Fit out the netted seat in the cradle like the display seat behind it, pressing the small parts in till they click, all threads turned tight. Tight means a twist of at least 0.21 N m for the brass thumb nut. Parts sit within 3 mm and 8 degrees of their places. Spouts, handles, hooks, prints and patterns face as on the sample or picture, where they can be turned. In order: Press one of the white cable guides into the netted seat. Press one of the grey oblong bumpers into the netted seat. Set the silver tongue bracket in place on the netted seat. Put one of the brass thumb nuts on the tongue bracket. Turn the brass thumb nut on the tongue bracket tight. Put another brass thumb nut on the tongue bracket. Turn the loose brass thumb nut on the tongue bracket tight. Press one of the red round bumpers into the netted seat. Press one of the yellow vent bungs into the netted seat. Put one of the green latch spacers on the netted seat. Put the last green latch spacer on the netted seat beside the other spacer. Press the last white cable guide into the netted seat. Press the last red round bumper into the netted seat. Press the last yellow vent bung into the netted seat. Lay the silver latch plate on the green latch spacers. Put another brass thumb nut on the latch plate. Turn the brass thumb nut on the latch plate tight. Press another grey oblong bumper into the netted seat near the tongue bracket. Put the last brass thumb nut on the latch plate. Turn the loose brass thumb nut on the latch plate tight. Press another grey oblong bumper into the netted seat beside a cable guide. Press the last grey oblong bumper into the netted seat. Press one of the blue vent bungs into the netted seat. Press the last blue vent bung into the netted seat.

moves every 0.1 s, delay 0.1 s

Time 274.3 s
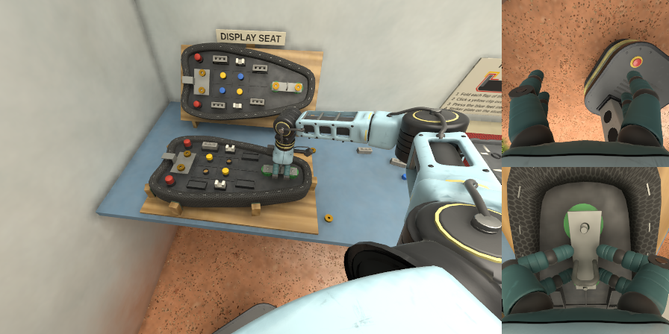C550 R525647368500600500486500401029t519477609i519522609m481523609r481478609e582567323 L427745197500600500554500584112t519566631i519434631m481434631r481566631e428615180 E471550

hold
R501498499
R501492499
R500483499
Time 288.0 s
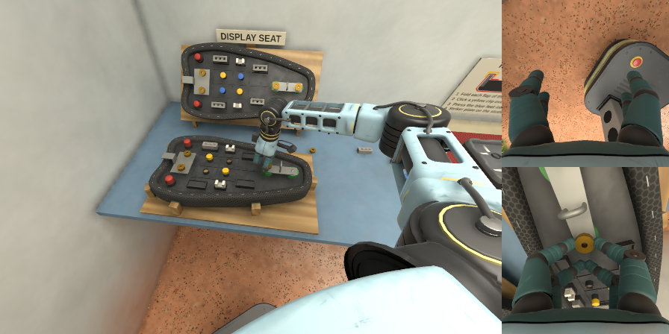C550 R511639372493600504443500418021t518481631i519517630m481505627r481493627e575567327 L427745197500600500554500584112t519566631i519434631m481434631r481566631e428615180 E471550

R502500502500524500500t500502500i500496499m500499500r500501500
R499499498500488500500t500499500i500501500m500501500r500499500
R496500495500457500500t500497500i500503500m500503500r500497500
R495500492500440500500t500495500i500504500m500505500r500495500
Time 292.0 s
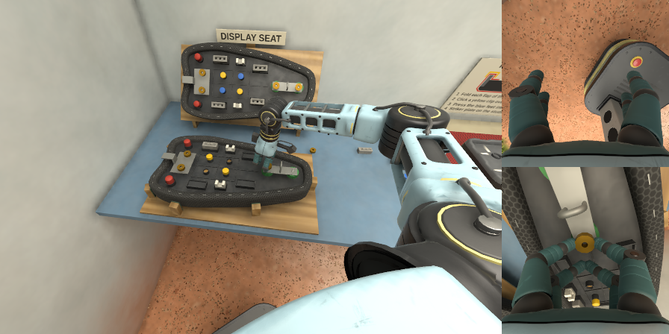C550 R510640372493600505443500418020t518481630i519517630m481505627r481495627e576567326 L427745197500600500554500584112t519566631i519434631m481434631r481566631e428615180 E471550

R503499501500523500500t500504499i500493498m500496498r500503498
R499499497500488500500t500499500i500501500m500501500r500499500
R496499494500457500500t500497500i500503500m500503500r500497500
R495499491500440500500t500495500i500505500m500505500r500496500
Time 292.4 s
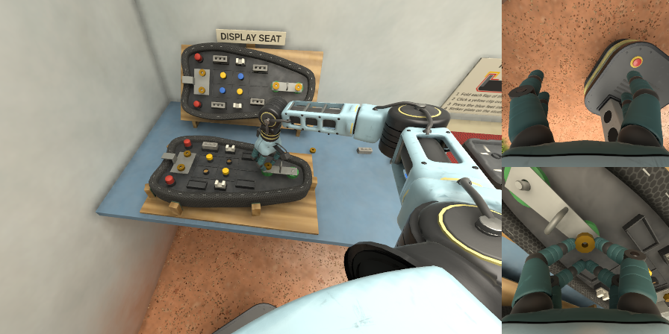C550 R511640372494600506427500432023t518480630i519519631m481507627r481493627e575567327 L427745197500600500554500584112t519566631i519434631m481434631r481566631e428615180 E471550

R496499490500432500500t500494500i500506500m500512502r500488502
R497499489500429500500m500514503r500486503
R500499489500428500500t501500500i500502500m500512503r500488503
R502499489500428500500t501503501i500496501m500502503r500498503
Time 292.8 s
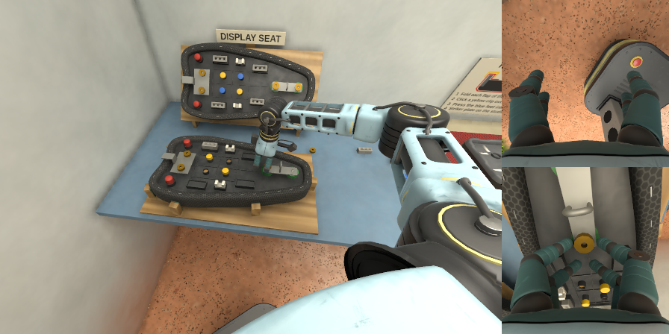C550 R510640370492600501483500401034t518474630i519524631m481516629r481484629e575567327 L427745197500600500554500584112t519566631i519434631m481434631r481566631e428615180 E471550

R503499490500433500500e499496501
R504499492500444501500t500504501m500497501r500503501
R501499496500477501500t500505500i500496500m500498500
R499500501500512500500t500503499i500494498m500495498r500505498
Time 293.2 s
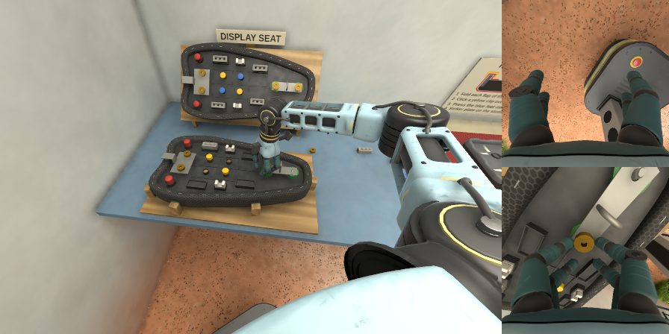C550 R510640366493600495560500420027t519478631i519521632m481519631r481481631e575566327 L427745197500600500554500584112t519566631i519434631m481434631r481566631e428615180 E471550

R498500505500543500500t500511496i500482493m500482493r500518493
R498500507500560500500t500513495i500479491m500478491r500521491
R499499509501568500500t500515494i500476489m500479490r500520490
R501499509500571500500t500513495i500479491m500489495r500511495
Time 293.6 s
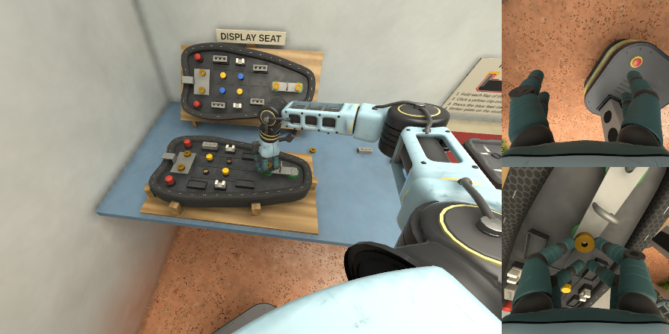C550 R510640368492600498520500402021t519480630i519517630m481506627r481494627e575567327 L427745197500600500554500584112t519566631i519434631m481434631r481566631e428615180 E471550

R503499509500572500500t500511496i500482493m500493497r500508497
R505499509500572500500t500510497i500484494m500495498r500506498
R506499507500567500500t500509497i500486495m500496498r500504498e499498501
R507499505500559500500t500508498i500487496m500497499r500503499
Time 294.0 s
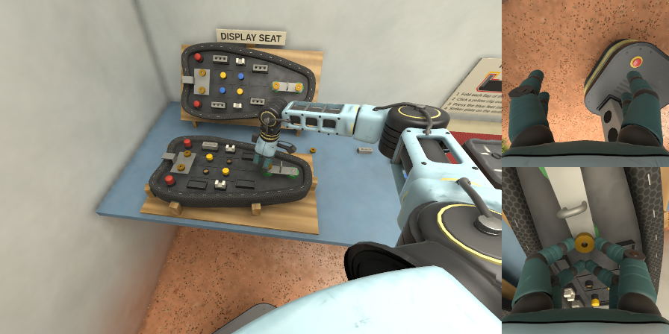C550 R510640371493600504443500418021t518481630i519518631m481506627r481494627e575567326 L427745197500600500554500584112t519566631i519434631m481434631r481566631e428615180 E471550

R505499503500541500500t500507498i500488496m500498499r500502499
Rt500506498i500489496m500499499r500501499
Rt500505499i500490497m500499500r500501500
Ri500491497m500501500r500499500
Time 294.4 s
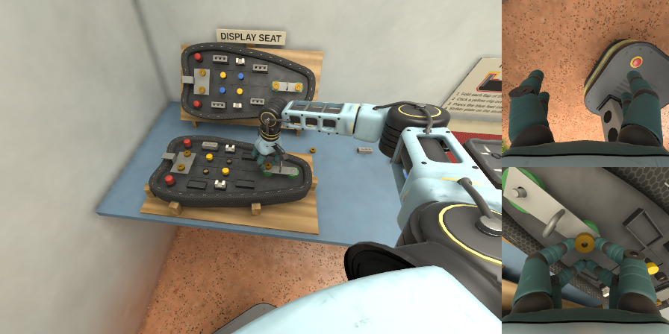C550 R512640373495600507414499450022t518480630i519518631m481507628r481493628e575566327 L427744197500600500554500584112t519566631i519434631m481434631r481566631e428615180 E471550

hold
Rt501505499
R500499498500491499500t500502499i500496499
R498499497500475500500t500500499i500499500
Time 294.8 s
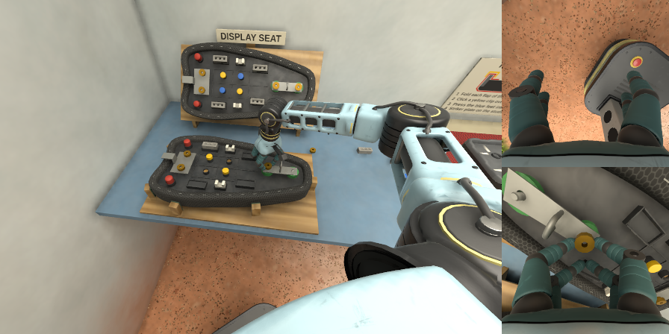C550 R512640373495600507414500449022t518480631i519518631m481508628r481492628e575566327 L427744197500600500554500584112t519566631i519434631m481434631r481566631e428615180 E471550

R496499495500457500500t500498500i500502500m500502500r500498500
R495499493501442500500t500496500i500504499m500504500r500496500
R495499491501433500500t500494501i500506500m500512502r500488502
R496499490500429500500t500496501i500506500m500513503r500487503
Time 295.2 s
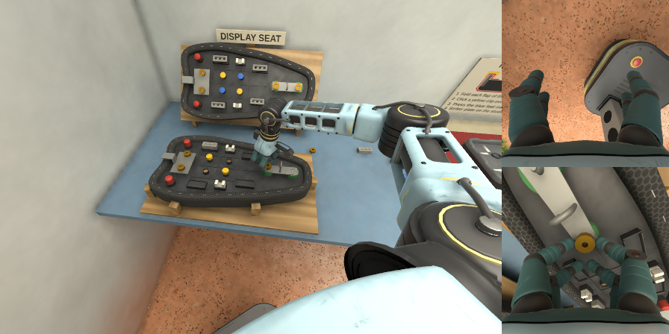C550 R510640372493600504446500416028t518477631i519521631m481510628r481490628e575567327 L427744197500600500554500584112t519566631i519434631m481434631r481566631e428615180 E471550

R499499489500428500500t500499500i500503500m500511502r500489502
R501500489500428500500i500501500m500507502r500493502
R503500489500431500500t500505500i500495500m500498501r500502501e499496501
R504499490500436500500r500503501
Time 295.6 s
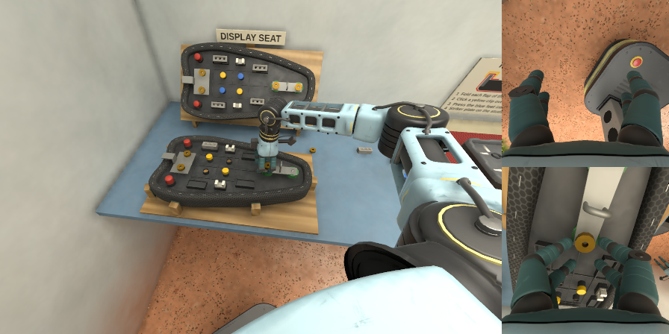C550 R510640368493600497533500405033t518476631i519524631m481522631r481478631e575567327 L427745197500600500554500584112t519566631i519434631m481434631r481566631e428615180 E471550

Rt500505500i500495500r500504500
R500499498500494500500t500501500i500499500m500499500r500501500
R498500503500529500500t500509497i500487496m500487495r500513495
R497500506500553500500t500518493i500475489m500474488r500526488
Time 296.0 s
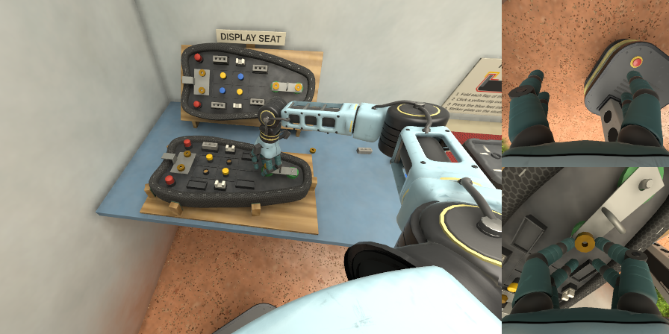C550 R510640367493600496552500415023t518480631i519519631m481517630r481483630e575566327 L427745197500600500554500584112t519566631i519434631m481434631r481566631e428615180 E471550

R498500508500565500500t500523489i500467482m500468481r500532481
R499499509500570500500t500520491i500470485m500480488r500520488
R502499509500572500500t500518493i500474488m500486493r500514493
R504499509501573500500t501516495i500476490m500488495r500512495
